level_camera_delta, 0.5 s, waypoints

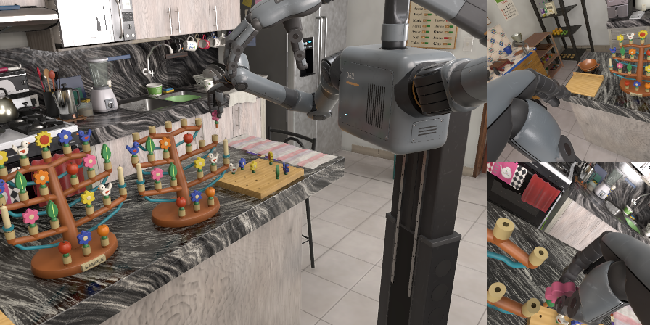R -113 401 1628, -6 100 5, -58 -8 81, 3, tips 16 33 124, 25 60 125, 6 44 67, -13 41 59. L 35 101 755, -10 94 33, 99 7 11, 96, tips 17 13 122, 29 -106 123, 6 -107 125, -18 -107 121. Base. Camera 743, -1 35 94, 100 3 0

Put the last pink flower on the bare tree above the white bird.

R445516458499524500497t501506498i499494498m500500500r500500500 L500501499500500500500 B500500500
